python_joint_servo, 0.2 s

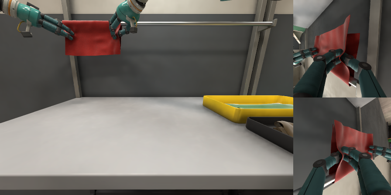R joints 118 32 -58 65 -110 44 110, 719 141 313, 65 65 -39, -71 71 0, 0, tips 0 -5 147, 12 6 148, -12 6 148. L joints 93 78 -43 57 -47 58 39, 716 354 309, 67 -68 -31, 71 70 1, 0, tips 0 6 147, 12 -6 148, -12 -6 148. Torso joints 412. Base. Head 0 13. Camera 193 0 134, 98 0 -22, 0 -100 0
right.servo_j([2.053, 0.551, -1.020, 1.127, -1.924, 0.768, 1.922])
right.gripper.move(0.000)
right.move_thumb(0.000, -0.005, 0.147)
right.move_index(0.012, 0.006, 0.148)
right.move_middle(-0.012, 0.006, 0.148)
left.servo_j([1.623, 1.362, -0.752, 1.003, -0.812, 1.017, 0.672])
left.gripper.move(0.000)
left.move_thumb(0.000, 0.006, 0.147)
left.move_index(0.012, -0.006, 0.148)
left.move_middle(-0.012, -0.006, 0.148)
torso.move(0.412)
base.move(0.000, 0.000, 0.000)
head.move(0.001, 0.219)

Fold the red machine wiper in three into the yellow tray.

right.servo_j([2.044, 0.591, -1.025, 1.245, -1.984, 0.797, 2.027])
right.move_thumb(0.000, 0.017, 0.134)
right.move_index(0.012, -0.012, 0.139)
right.move_middle(-0.012, -0.013, 0.138)
left.servo_j([1.557, 1.439, -0.729, 1.127, -0.780, 0.972, 0.704])
left.move_thumb(0.000, -0.017, 0.134)
left.move_index(0.012, 0.012, 0.139)
left.move_middle(-0.012, 0.012, 0.139)
head.move(0.001, 0.221)
